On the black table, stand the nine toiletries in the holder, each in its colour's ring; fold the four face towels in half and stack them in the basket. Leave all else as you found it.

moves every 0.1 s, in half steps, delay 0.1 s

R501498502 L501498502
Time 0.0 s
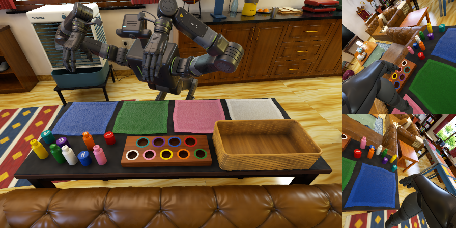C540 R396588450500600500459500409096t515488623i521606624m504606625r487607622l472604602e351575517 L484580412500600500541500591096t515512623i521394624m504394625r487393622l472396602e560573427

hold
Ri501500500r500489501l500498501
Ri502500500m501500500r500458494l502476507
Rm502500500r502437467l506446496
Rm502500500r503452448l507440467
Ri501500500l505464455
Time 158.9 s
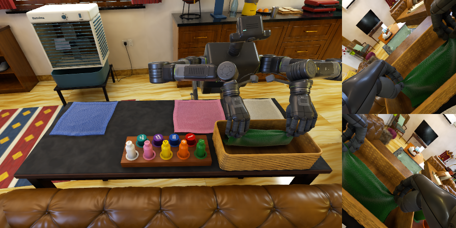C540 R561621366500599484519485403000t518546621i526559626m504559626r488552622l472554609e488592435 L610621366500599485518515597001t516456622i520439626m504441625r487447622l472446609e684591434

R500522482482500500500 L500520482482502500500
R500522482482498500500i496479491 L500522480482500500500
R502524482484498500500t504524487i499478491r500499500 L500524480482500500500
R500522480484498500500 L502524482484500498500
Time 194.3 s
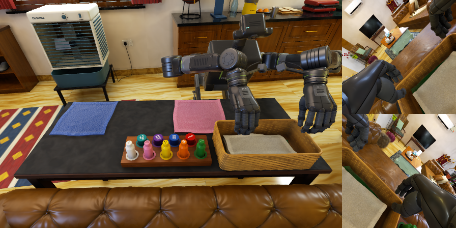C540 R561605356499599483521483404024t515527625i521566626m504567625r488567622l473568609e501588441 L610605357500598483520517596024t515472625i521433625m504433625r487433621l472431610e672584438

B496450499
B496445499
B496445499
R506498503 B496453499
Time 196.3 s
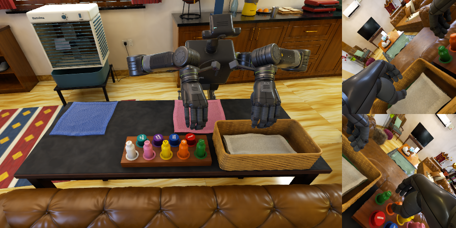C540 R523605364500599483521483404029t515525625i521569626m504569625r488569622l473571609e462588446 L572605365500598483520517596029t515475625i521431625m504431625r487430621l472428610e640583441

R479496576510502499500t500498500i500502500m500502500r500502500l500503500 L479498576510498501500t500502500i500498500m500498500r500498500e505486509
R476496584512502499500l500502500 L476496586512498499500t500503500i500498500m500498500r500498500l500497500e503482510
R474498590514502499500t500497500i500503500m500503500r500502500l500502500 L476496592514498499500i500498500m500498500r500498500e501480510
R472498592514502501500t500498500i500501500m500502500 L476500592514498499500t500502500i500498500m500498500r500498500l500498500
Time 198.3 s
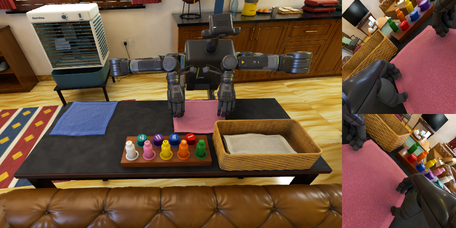C540 R510638420500600500518500402043t515518625i521575626m504576626r487576622l473578609e432602472 L560638420500600500516500599042t515482624i521425625m504424625r487424622l472422610e644587441

L502498502
hold
hold
hold
hold
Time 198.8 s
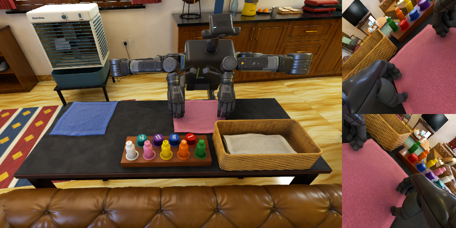C540 R510639420500600500518500402043t515518625i521575626m504576626r487576622l473578609e432603472 L560639420500600500516500599042t515482624i521425625m504424625r487424622l472422610e644588441

R502500502 L502500502
R502504502 L502502502
R500506502 L502504502
R500506500 L502504502
R500504500 L502506502
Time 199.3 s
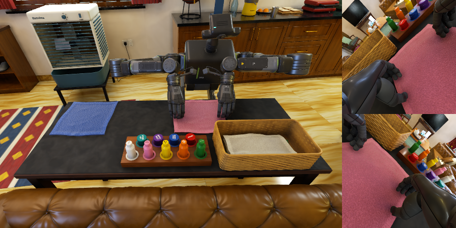C540 R510640420500600500518500402043t515518625i521575626m504576625r487576622l473578609e432603472 L560639420500600500516500599042t515482624i521425625m504424625r487424622l472422610e643588441

R502506502i500501500 L502506502
L500506500
R500504502 Li499499500
Rm501500500 L502506502
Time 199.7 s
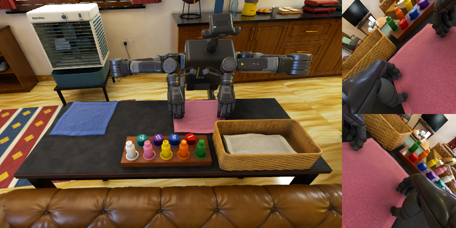C540 R510640420500600499518499402043t515518624i521575626m504576625r487576622l473578609e432603472 L560640420500600500516501599043t515483624i521425625m504425625r487424622l472422610e643588441

Lm500499501
Rt501499500 L502504502
hold
Li500499501
Ri500502500
hold
Rt500501500i500499500r500496500l500496500 Lt500495499i500503499m500501500r500504500l500504500
Rt501512498i500494499m500497499r500494500l500494500 Lt501485497i500508498m500504499r500507500l500506500
Rt502523495i499488498m500494499 Lt502476495i500513498m500506499
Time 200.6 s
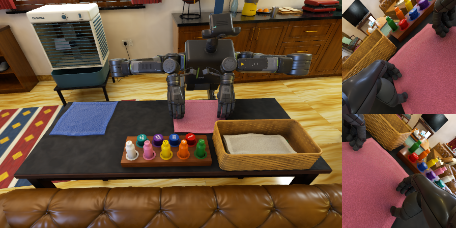C540 R510640420500600500518500402043t515518624i521575625m504576625r487575622l473577610e432603472 L560640420500600499516501599042t515482624i521425626m504425625r487425622l472423610e643589441

R502502502t502530492i499484497m500492499 L502502502t502477495i500513498m500507499l500503500
Rt503528490i499483496m500490498r500497500l500498500 L502502504t502480494i500514497m500509499r500503500l500504500
R502502504t501514495i500488497m500491498r500495500l500495500 Lt500492498i500510498m500508499r500505500l500506500
Rt499499501i500494499m500494499r500494500l500494500 L501502506t499502502i500503500r500506500l500506500
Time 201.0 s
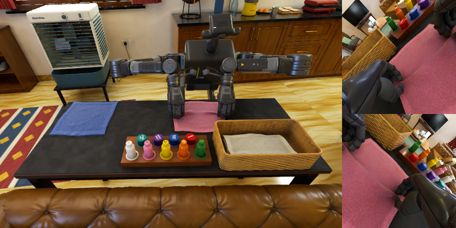C540 R510640419500600500518499402006t517545617i520563623m504570624r487569622l472572610e432603472 L560640420500600499516501599007t517457619i521439623m504430624r487431622l472429610e643589440

R500502504t499494504i500496500m500497501r500495500l500494500 Lt499506502i500501500m500504500r500505500l500505500
R500504504t499492504i500497500r500496500 L502504504t499507503i500501501m500503501r500504500l500504500
Rt499492503i500498500r500496500l500497500 Lt499507503i500500501r500503500
Rt499494503i500499501l500497500 L502506504t499506502l500502500
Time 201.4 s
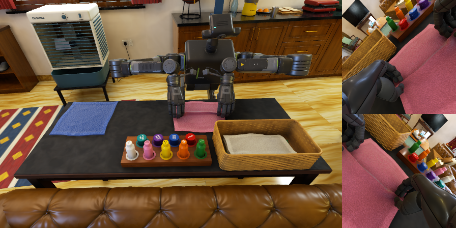C540 R510640419500600499518499402007t516541621i521562624m504565624r487563622l472564610e432603472 L560640420500600499516501599009t516461621i521439624m504434624r487438622l472436610e643589440

R502506504t499494502i500500501m500500501 Lr500502500l500502500
Rl500500499 L502506504t500504501i500499500r500501500l500501500
Rt500493501i500503500m500501501r500504500l500504500 Lt500506501i500496500m500501500r500497500l500497500
Rt500491502i500506501m500503501r500508500l500508500 Lt500509502i500493501m500498500r500492500l500492500
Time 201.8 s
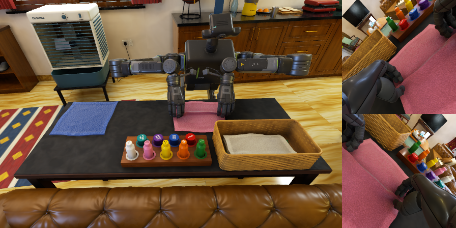C540 R510640419500600499518499402013t516535623i521562625m504565625r487560622l472562609e432603472 L560640420500600499516501599013t516465623i521440625m504434625r487441622l472439610e643589440

Rt500491502m500504501r500508500l500508500 Lt499509501i500493501r500491500l501492500
R500504504t499491502i501507501 L502504504t499509501i500493501
Rt499490501i501508501m500504501 Lt499509501i500493501m500498501
Rt499489501i501508501 Li500493501
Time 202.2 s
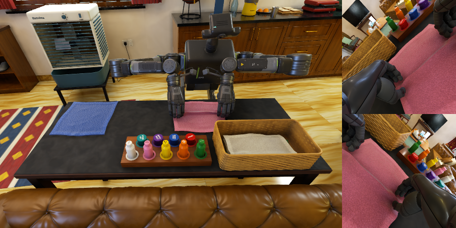C540 R510640420500600499518499402018t516532624i521564625m504566625r487568622l472571609e432603472 L560640420500600499516501599021t515470623i521436624m504432625r487432622l473430610e643589440

Rt499490501i500507501m499504501 Lt500507501i500493501l500499500
Rt500500501i500502501m500502501r500495500l500495500 Lt500502501i500497501r500504500l499503500
R502504502t501511498i500495499m500499500r500494500l500494500 Lt501488498i500505500m500502500r500506500l499505500
Rt502522494i500489497m500496499 Lt502476492i500512497m500506498
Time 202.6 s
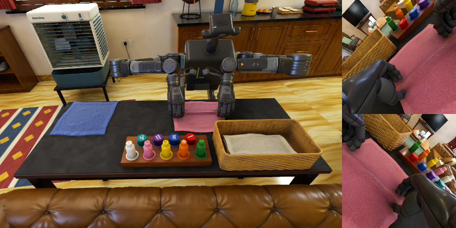C540 R510640420500600499518499402025t515527624i521568625m504567624r487568622l472570609e432603472 L560640420500600499516501599026t515474624i521433625m504432625r487432622l473430610e643589441

Rt503527490i499486496m500494498 Lt504467487i500517494m500509497
Rt503524489i499485495m500492498r500498500l500498500 Li499516494m500509497r500502500l501502500
Rt502515493r500498500l500498500 Lt502485493r500502500l501503500
Rt502516493i500486496m500493499r500498500l500498500 Lt502484493i499514496m501505499r500503500
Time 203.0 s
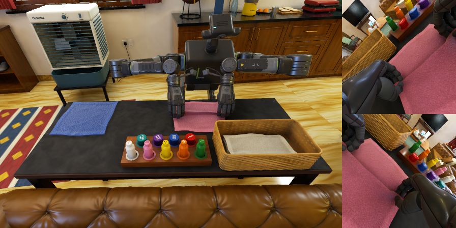C540 R510640419500600499518499402002t516546619i521562624m504563623r487563622l472565609e432603472 L560641420500600499516501599001t517455619i521439623m504438623r487437622l472435610e643589440

R500504504t502516492i500485495m500493498r500498500l501498500 Lt502484492i500515495m501505499r500503500l500503500
Rt502517492i499484495m500493498r500497500l501497500 L504504502t502483492i500516495m500506499r500503500
Rt502514493i499485495r500497500l500497500 L502506502t502485493r500503500l500503500
R500506504t501511495i499487496m501495499 Lt501487494i499514495m500505499
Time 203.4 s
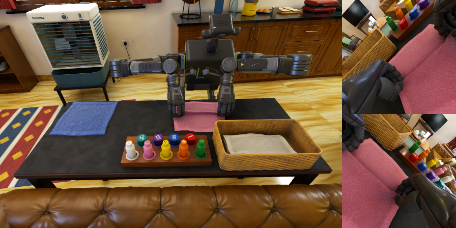C540 R510640419500600499518499402000t517546620i521562624m504561624r487560622l473562609e432603472 L560640420500600499516501599000t517454619i521438624m504440623r487441622l473439610e643589440

Rt501508497i499488497r500498500l500498500 L502506502t501490496i499513496m500504499r500502500l500502500
Rt502517492i499484495m501493498 Lt502483492i499517494m501506498
Rt502520490i499482494m500492497 Lt502481491i500518494m501507498
Rt503521489i499481493m500492497r500499500l500499500 Lt503480490r500501500l500501500
Rl500499500 Lt502479489i499519493m500507497l500502500
